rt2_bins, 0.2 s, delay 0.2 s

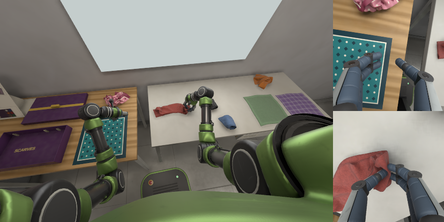R 567 -281 834, 0 0 -100, -65 -76 0, 0, tips 0 -10 145, 12 6 147, -12 5 147. L 538 215 932, 39 1 -92, 1 -100 0, 30, tips 0 24 145, 12 -23 146, -12 -23 147. Base. Head -11 57. Camera 102 -13 1589, 53 -10 -84, -19 -98 0

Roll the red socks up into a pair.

0 126 119 129 128 128 128 255 128 128 128 128 128 128 128 128 128 128 128 128 128 128 128 195 128 128 128 128 128 128 128 128 128 128 128 128 128 128
